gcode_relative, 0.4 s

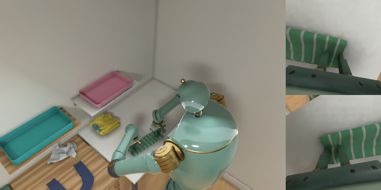R 368 -108 795, -1 -1 -100, 20 98 -1, 27. L 412 111 795, 0 0 -100, 19 98 0, 26. Base. Camera -213 731 2106, 49 -56 -67, -75 -66 1

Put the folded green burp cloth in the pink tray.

T1 G91 G1 X1.0 Y5.2 Z0.0 A-0.3 B-0.2 C0.1 S17.1
T2 G91 G1 X-1.7 Y-5.4 Z0.4 A0.0 B0.0 C0.0 S17.0
